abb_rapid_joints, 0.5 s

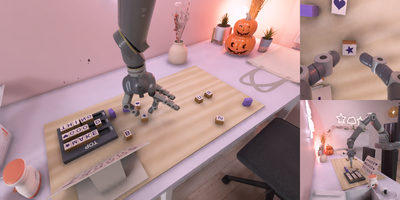R joints -13 46 -19 99 6 45 93, 617 -20 69, -2 -4 -100, -48 -87 4, 32, tips 0 -29 176, 30 125 157, 0 27 179, -30 125 157. Torso joints 764. Base. Camera 244 214 510, 61 -44 -66, -62 -78 -5
MoveAbsJ [-13.3,46.0,-18.7,99.4,6.5,44.9,92.7], vmax, fine, tool0;
g_MoveTo 32.3;
Set_thumb [0.0,-29.0,176.3];
Set_index [30.3,124.8,156.9];
Set_middle [0.0,26.6,178.6];
Set_ring [-30.3,124.7,156.8];
Set_torso [764.5];
Set_base [0.0,0.0,0.0];

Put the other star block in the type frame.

MoveAbsJ [-12.6,49.1,-17.9,98.5,7.9,42.9,92.8], vmax, fine, tool0;
g_MoveTo 32.5;
Set_thumb [0.0,-29.1,176.2];
Set_index [30.3,124.9,157.3];
Set_middle [0.0,26.7,178.6];
Set_ring [-30.3,123.8,157.8];
Set_base [0.1,0.0,0.0];
